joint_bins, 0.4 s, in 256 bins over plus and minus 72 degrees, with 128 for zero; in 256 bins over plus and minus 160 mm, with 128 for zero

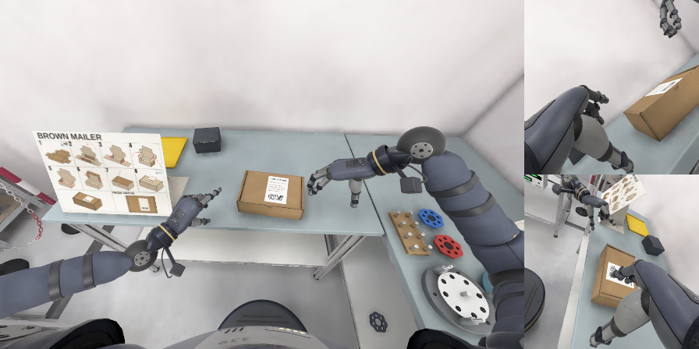R joints 33 51 -22 121 89 -86 -18, 414 -182 1047, -10 7 -99, 35 94 3, 96, tips 15 -12 123, 21 102 125, 4 106 126, -13 107 122, -28 103 103. L joints 12 71 -62 124 -89 -32 138, 434 169 953, 63 -44 -63, -52 36 -77, 72, tips 15 13 123, 15 -106 124, 7 -44 74, -10 -40 66, -21 -40 59. Torso joints 759. Base. Head 1 49. Camera 128 2 1467, 65 2 -76, 2 -100 0

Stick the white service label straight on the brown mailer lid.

128 128 128 128 128 128 128 255 128 128 128 128 128 128 128 128 128 128 128 128 128 128 128 129 131 129 128 126 129 133 191 128 128 128 128 128 128 128 128 128 128 128 128 128 128 128 128 128 128 128 128 128
